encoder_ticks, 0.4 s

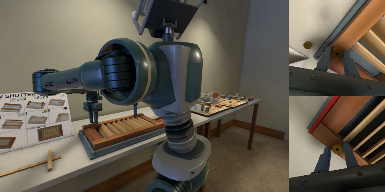R joints 71 57 -85 114 -104 84 -161, 405 -242 79, 0 0 -100, -61 79 0, 30. L joints 83 17 -97 81 -95 80 164, 494 45 78, 1 0 -100, -99 -16 -1, 30. Torso joints 425. Base. Camera -225 480 388, 59 -78 -19, -80 -60 0
2857,2700,1083,3340,868,3009,212,30,2994,2246,940,2972,962,2955,3912,30,425,0,0,2048

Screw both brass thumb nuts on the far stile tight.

2845,2699,1097,3340,864,3014,398,0,2994,2246,937,2969,966,2952,3717,0,425,0,0,2048
